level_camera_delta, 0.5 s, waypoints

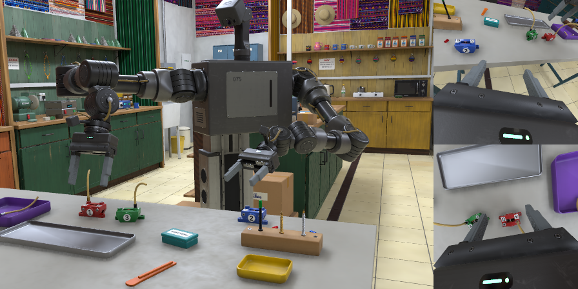R -331 249 1063, -12 91 -39, -96 -1 28, 81. L 61 279 1178, -61 40 -68, -74 0 67, 80. Camera 347, 0 15 99, 100 2 0

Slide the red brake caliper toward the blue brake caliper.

R506562527500500500500 L500500500500500500500
